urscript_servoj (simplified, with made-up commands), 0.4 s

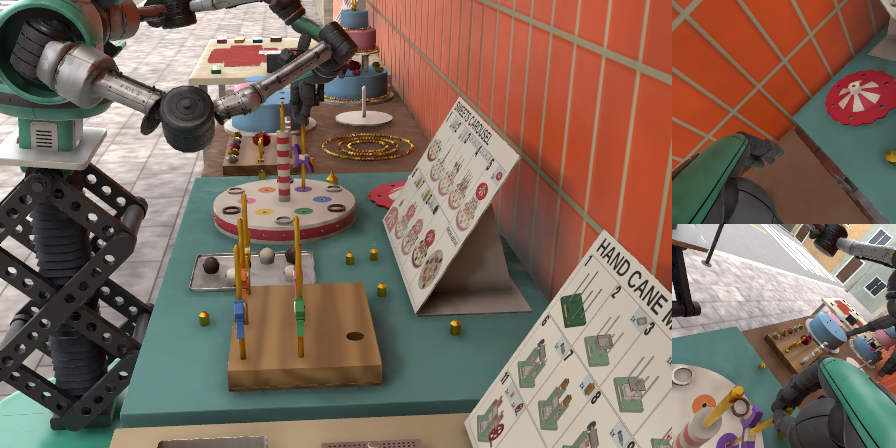R joints 68 22 -40 71 95 -102 -69, 518 -74 164, -5 13 -99, -37 92 14, 0, tips 17 48 121, 22 59 126, 7 64 128, -10 40 66, -21 39 60. L joints 94 57 -76 101 -109 71 -147, 575 219 209, -1 1 -100, -98 20 1, 96, tips 15 12 123, 21 -106 124, 4 -106 125, -13 -107 122, -28 -104 102. Torso joints 257. Base. Camera 415 -1719 573, 10 93 -37, 99 -11 -1
right: servoj([1.1917, 0.3895, -0.6911, 1.2377, 1.6648, -1.7813, -1.2081])
right: rq_move(255)
right: set_thumb([0.017, 0.048, 0.121])
right: set_index([0.022, 0.059, 0.126])
right: set_middle([0.007, 0.064, 0.128])
right: set_ring([-0.010, 0.040, 0.066])
right: set_little([-0.021, 0.039, 0.060])
left: servoj([1.6323, 1.0023, -1.3312, 1.7623, -1.9035, 1.2333, -2.5593])
left: rq_move(0)
left: set_thumb([0.015, 0.012, 0.123])
left: set_index([0.021, -0.106, 0.124])
left: set_middle([0.004, -0.106, 0.125])
left: set_ring([-0.013, -0.107, 0.122])
left: set_little([-0.028, -0.104, 0.102])
set_torso([0.257])
set_base([0.000, 0.000, 0.0000])

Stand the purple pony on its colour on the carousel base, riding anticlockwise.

right: servoj([1.2952, 0.3174, -0.7735, 1.0537, 1.7105, -1.9015, -1.4316])
right: set_thumb([0.016, 0.053, 0.119])
right: set_index([0.022, 0.056, 0.125])
right: set_middle([0.006, 0.060, 0.127])
right: set_ring([-0.010, 0.041, 0.066])
right: set_little([-0.021, 0.039, 0.059])
left: servoj([1.6334, 1.0023, -1.3307, 1.7634, -1.9035, 1.2345, -2.5586])
set_base([0.000, 0.000, -0.0001])
